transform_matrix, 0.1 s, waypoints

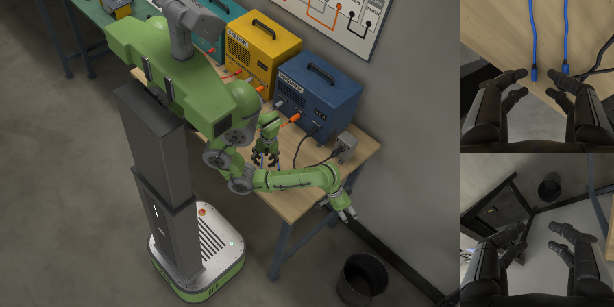R 333 -549 970, 29 -40 -87, 47 85 -23, 36, tips 18 -26 147, 18 26 146, -18 26 146, -18 -26 146. L 298 -148 915, -1 0 -100, 66 -75 -1, 30, tips 18 23 147, 18 -23 146, -18 -23 147, -18 24 146. Base. Camera -492 -783 2337, 40 43 -81, 75 -66 1
right matrix: -0.833 0.472 0.290 0.333 0.343 0.850 -0.399 -0.549 -0.435 -0.233 -0.870 0.970; gripper: 0.036; thumb: 0.018 -0.026 0.147; index: 0.018 0.026 0.146; middle: -0.018 0.026 0.146; ring: -0.018 -0.026 0.146
left matrix: 0.754 0.656 -0.011 0.298 0.656 -0.754 0.001 -0.148 -0.008 -0.008 -1.000 0.915; gripper: 0.030; thumb: 0.018 0.023 0.147; index: 0.018 -0.023 0.146; middle: -0.018 -0.023 0.147; ring: -0.018 0.024 0.146
base: 0.000 0.000 0.000

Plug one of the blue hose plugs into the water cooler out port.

right matrix: -0.833 0.472 0.290 0.333 0.340 0.849 -0.405 -0.549 -0.437 -0.238 -0.867 0.970; gripper: 0.037; thumb: 0.018 -0.028 0.147; index: 0.018 0.027 0.146
left matrix: 0.752 0.659 -0.009 0.298 0.659 -0.752 -0.008 -0.147 -0.012 0.000 -1.000 0.905; gripper: 0.031; index: 0.018 -0.024 0.146
